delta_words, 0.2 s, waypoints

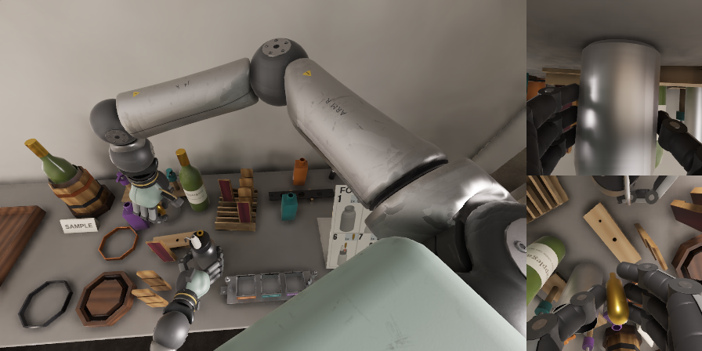R -283 544 333, -12 99 6, -39 0 -92, 14, tips 0 -16 144, 23 12 145, 0 16 147, -23 14 146. L -181 718 273, 12 40 91, -99 -1 13, 67, tips 0 45 145, 23 -39 146, 0 -39 146, -23 -37 146. Base. Head -30 50. Camera 784, 0 77 64, 100 0 0

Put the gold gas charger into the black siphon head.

R right 21 up 13 near 8 cw 25 close 14t500504499i500499500m500495498r500501500 L down 1 tipaway 0 close 15t500469495i500518497m500517498r500515497 B500500500
